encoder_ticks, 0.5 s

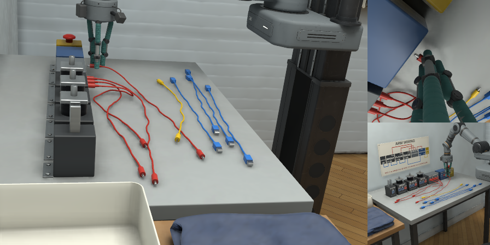R joints -4 11 52 91 -11 42 -8, 633 -36 54, 1 0 -100, -17 -99 0, 18. Torso joints 791. Base. Camera 756 1503 495, -24 -90 -37, -97 22 10
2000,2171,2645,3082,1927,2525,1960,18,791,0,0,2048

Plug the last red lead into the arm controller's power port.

2002,2165,2656,3055,1918,2547,1960,14,791,0,0,2048
